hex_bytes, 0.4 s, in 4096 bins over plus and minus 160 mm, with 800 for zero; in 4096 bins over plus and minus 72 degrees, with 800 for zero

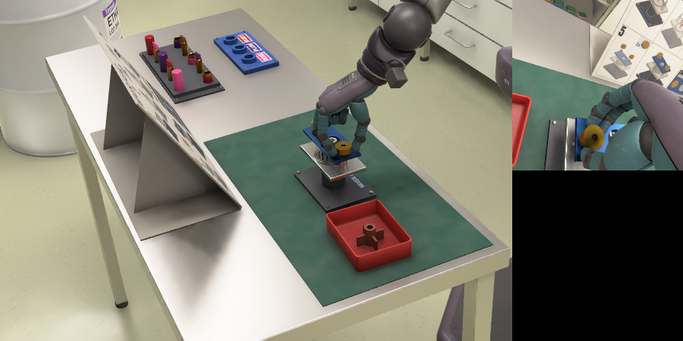R 72 788 1256, 0 100 0, -100 0 4, 23, tips 15 26 124, 24 64 125, 6 63 125, -10 40 65, -22 39 59. Base. Camera 903, -5 55 83, 100 10 0

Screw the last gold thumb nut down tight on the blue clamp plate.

7F580B7FF8007FF9A1EDB7FB7FE8067FD8048028027F97FE8017FE7DF8098047E3800800800
